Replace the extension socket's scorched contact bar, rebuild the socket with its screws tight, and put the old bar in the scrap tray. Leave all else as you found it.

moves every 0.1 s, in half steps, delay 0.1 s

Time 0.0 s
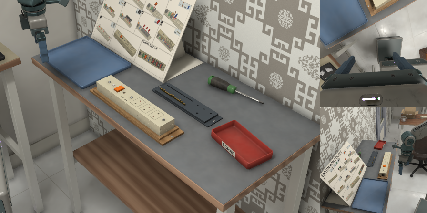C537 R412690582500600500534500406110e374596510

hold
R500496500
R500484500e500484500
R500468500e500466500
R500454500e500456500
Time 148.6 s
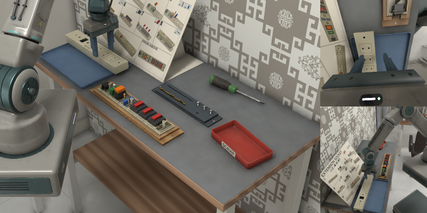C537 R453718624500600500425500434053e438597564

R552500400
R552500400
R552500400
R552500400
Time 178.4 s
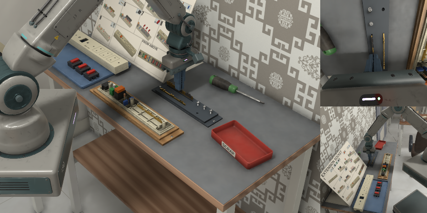C537 R516727585500600500425500434001e473604542

R500502500502500503500
R500504500505500507500
R502506499
R500508500
R500506500
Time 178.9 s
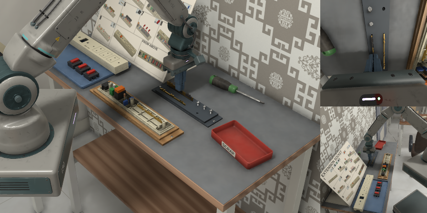C537 R516728585498600502425500434001e475604540

R502504496
R502502496499500498500
R500504497498500497500
R498508501498500497500
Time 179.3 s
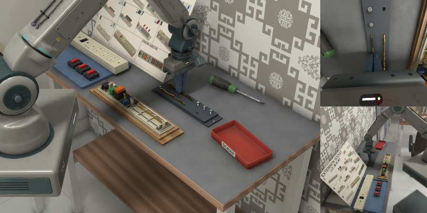C537 R516729584498600502425500434001e475605541

R498510501498500497500
hold
hold
R500502500500500500510
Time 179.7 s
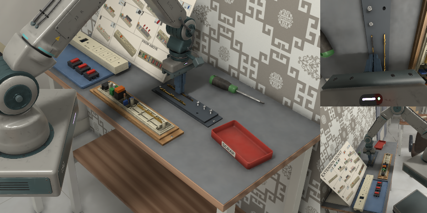C537 R516730584500600500425500434001e474605543

hold
R500502500
hold
R500498500
R500488500
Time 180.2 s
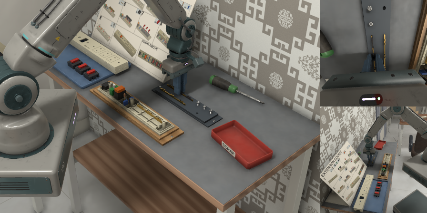C537 R516731584500600500425500434011e474606543

R498478497
R486478488
R477484477
R473492475
